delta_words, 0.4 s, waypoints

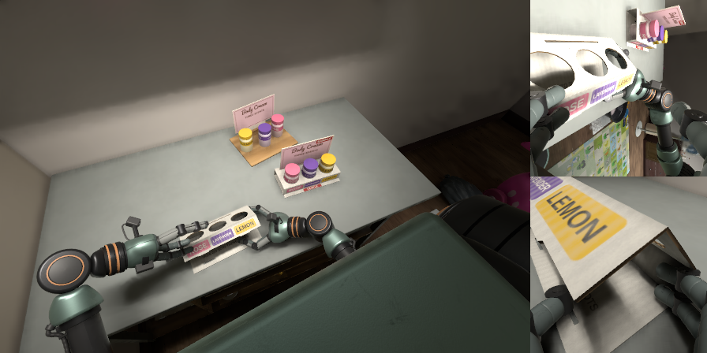R -63 666 290, -92 37 16, 12 -12 99, 68, tips 0 -42 145, 12 43 147, -12 42 147. L -176 533 206, 73 51 46, 52 -85 12, 99, tips 0 59 145, 12 -58 146, -12 -56 147. Base. Camera 1464, 0 81 59, 100 0 0

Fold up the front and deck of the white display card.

R right 1 down 11 tipaway 1 cw 1 tipright 1 open 4t500495501i500500500m500499500 L left 5 down 11 away 10 tipnear 6 tipright 3 open 4t500500500i500499501m500492499 B500501500
